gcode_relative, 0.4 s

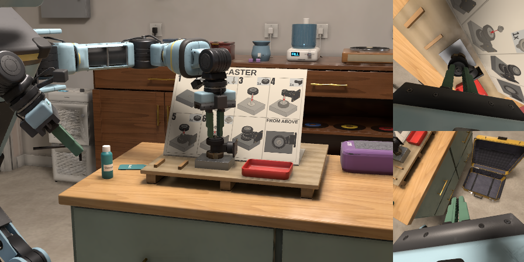R 515 -38 872, 41 49 -77, 76 -65 0, 4. L 524 496 801, 1 0 -100, 52 86 0, 19. Base. Camera 1309 -791 1154, -54 81 -23, 84 55 -1

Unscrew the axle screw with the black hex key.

T1 G91 G1 X0.0 Y0.0 Z0.0 A0.0 B0.0 C0.0 S0.1
T2 G91 G1 X0.0 Y0.0 Z0.0 A0.0 B0.0 C-17.9 S19.7
